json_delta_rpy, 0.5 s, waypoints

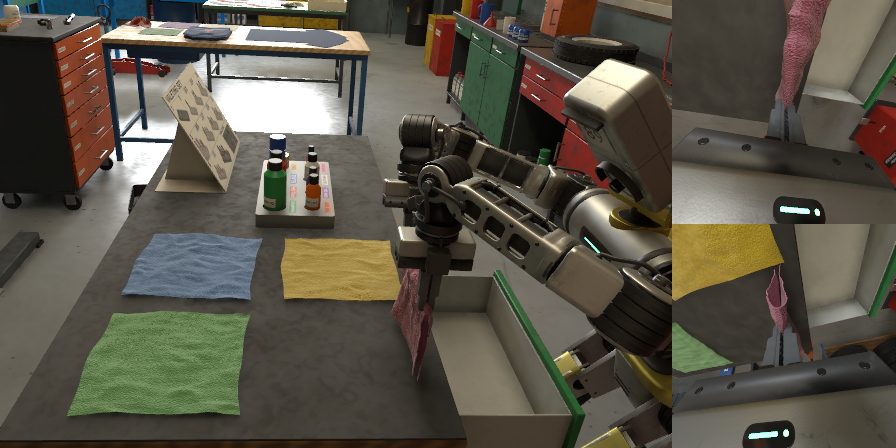R 464 1 970, 2 31 -95, -100 6 0, 2. L 470 171 966, 0 0 -100, -100 5 0, 2. Base. Camera 685 892 1474, -8 -89 -46, -100 6 6

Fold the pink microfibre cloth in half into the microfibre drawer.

{"right": {"position": {"x": -52.6, "y": -48.2, "z": -4.6}, "rotation": {"roll": 0.1, "pitch": -0.2, "yaw": 1.4}, "grip": 0.03}, "left": {"position": {"x": -54.5, "y": -47.3, "z": -3.7}, "rotation": {"roll": 0.0, "pitch": -0.1, "yaw": 0.9}, "grip": 0.03}, "base": {"forward": 0.1, "left": 0.1, "turn_left": 0.0}}
